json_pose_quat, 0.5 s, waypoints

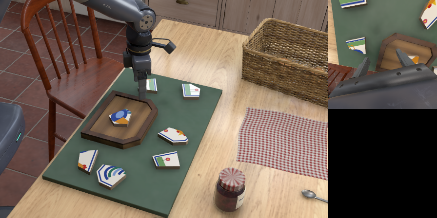R 437 341 81, 1 0 -100, 38 -92 0, 78. Base. Camera 681 -682 849, -13 77 -63, 98 19 3
{"arm": {"position": [0.437, 0.341, 0.081], "rotation": [0.000, 0.981, 0.194, 0.004], "gripper": 0.078}, "base": [0.000, 0.000, 0.000]}

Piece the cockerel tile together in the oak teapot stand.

{"arm": {"position": [0.458, 0.433, 0.068], "rotation": [-0.002, 1.000, 0.012, 0.004]}}
